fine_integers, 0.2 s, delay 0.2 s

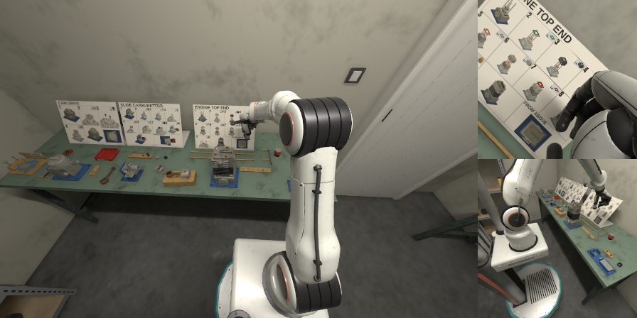R 755 163 999, 6 1 -100, 97 24 6, 8, tips 25 45 155, 25 88 157, 9 61 105, -14 57 93, -30 55 84. Base. Head 3 49. Camera 20 161 1634, 65 3 -76, 5 -100 0
75498,16295,99855,19124,24412,713,782,2456,4542,15459,2506,8787,15652,924,6121,10478,-1362,5709,9333,-3013,5548,8431,0,0,0,530,8625

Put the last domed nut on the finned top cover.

75166,14595,98254,17130,25982,840,798,2461,4547,15458,2502,8769,15641,916,6131,10427,-1367,5721,9276,-2982,5559,8421,-4,-14,1,530,8625
